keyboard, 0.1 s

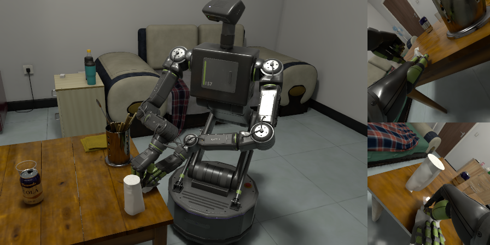R -122 720 955, -8 99 -7, -77 -10 -63, 0, tips 14 41 124, 17 52 126, 6 43 71, -10 41 63, -22 39 57. L -69 797 1072, -24 96 -17, 76 29 58, 29, tips 55 -104 74, 27 -143 97, 4 -153 102, -18 -145 97, -40 -123 85. Camera 1323, 2 43 90, 100 -5 0

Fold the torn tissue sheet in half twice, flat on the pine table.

R> middle 0 0 -1 ring 0 1 0 L> x15
